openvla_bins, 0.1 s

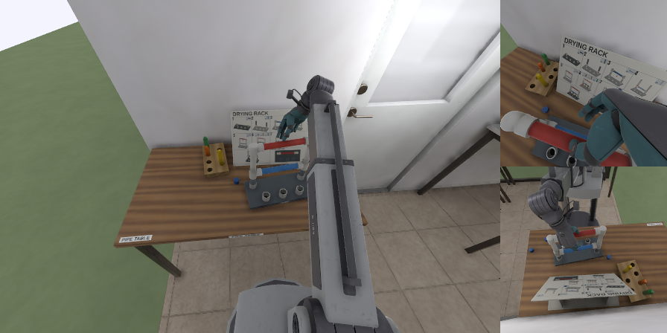R 135 -125 768, -36 89 27, -14 -33 93, 42, tips 15 19 122, 24 75 123, 7 76 122, -8 31 78, -18 32 69. Base. Camera 776, 0 -67 -74

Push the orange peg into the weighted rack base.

124 122 137 131 133 138 113 128 128 128 128 128 128 128 128 128 128 128 128 128 128 128 128 128 128
